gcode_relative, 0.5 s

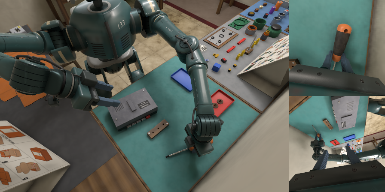R 457 -80 281, 0 68 -74, -100 -4 -4, 55. L 639 147 16, -1 0 -100, 100 -7 -1, 26. Base. Camera 756 -77 676, -53 18 -83, 39 92 -5

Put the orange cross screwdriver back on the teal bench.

T2 G91 G1 X0.0 Y-0.1 Z2.7 A0.0 B0.0 C0.0 S55.5
